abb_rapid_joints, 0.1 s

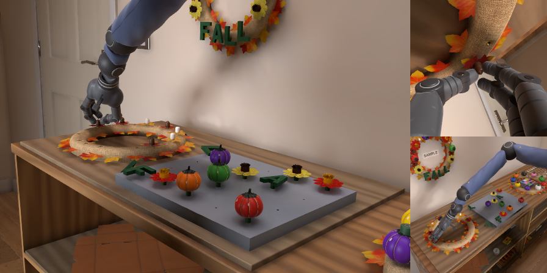R joints 92 17 -118 89 -22 -10 51, 903 181 76, 39 56 -73, -40 82 41, 1, tips 0 -12 175, 15 14 178, -15 9 177. Torso joints 745. Camera -162 -802 372, 85 47 -24, 49 -87 3
MoveAbsJ [92.3,17.0,-117.9,89.5,-21.6,-10.4,51.5], vmax, fine, tool0;
g_MoveTo 0.8;
Set_thumb [0.0,-11.7,174.9];
Set_index [15.2,14.3,178.2];
Set_middle [-15.2,8.9,176.9];
Set_torso [745.0];

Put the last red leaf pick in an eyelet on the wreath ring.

MoveAbsJ [92.2,16.9,-117.9,89.5,-21.9,-10.6,51.6], vmax, fine, tool0;
g_MoveTo 0.5;
Set_thumb [0.0,-10.8,175.0];
Set_index [15.2,13.8,178.2];
Set_middle [-15.2,8.7,176.9];
Set_torso [744.2];
